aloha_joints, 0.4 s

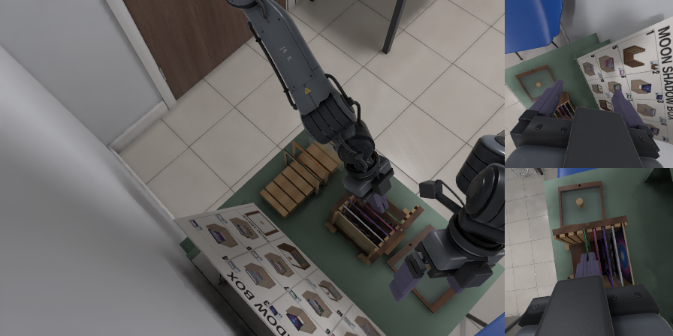R joints 54 -2 -100 72 -39 -17 58, 350 210 124, -1 51 -86, 100 1 0, 2. L joints 4 12 4 125 25 -104 32, 476 363 351, 44 12 -89, 78 -55 31, 94. Torso joints 659. Base. Camera 668 272 1039, -18 -33 -93, -73 68 -10
[0.064, 0.214, 0.072, 2.178, 0.444, -1.815, 0.565, 1.00, 0.950, -0.033, -1.748, 1.260, -0.686, -0.304, 1.016, 0.02, 0.659, 0.000, 0.000, 0.000]

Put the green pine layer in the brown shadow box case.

[0.064, 0.213, 0.073, 2.178, 0.444, -1.814, 0.564, 1.00, 0.927, -0.045, -1.763, 1.214, -0.654, -0.291, 0.983, 0.18, 0.659, 0.000, 0.000, 0.000]
